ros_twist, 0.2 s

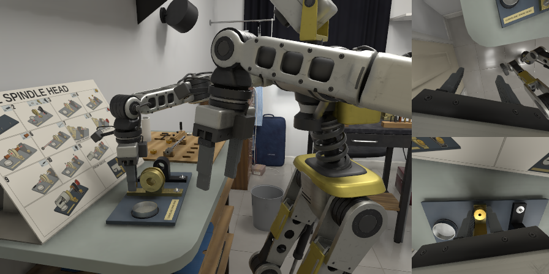R 539 28 902, 0 0 -100, 0 -100 0, 28. L 353 320 1030, 15 0 -99, -68 -72 -10, 72. Base. Camera 427 793 1229, -11 -96 -26, -99 12 -2

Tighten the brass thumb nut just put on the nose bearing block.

right_twist: {linear: {x: 0.000, y: 0.000, z: 0.000}, angular: {x: 0.00, y: 0.00, z: 2.19}}
right_gripper: {position: 0.028}
left_twist: {linear: {x: 0.000, y: 0.000, z: 0.000}, angular: {x: 0.00, y: 0.00, z: 0.00}}
left_gripper: {position: 0.072}
cmd_vel: {linear: {x: 0.000, y: 0.000}, angular: {z: 0.00}}
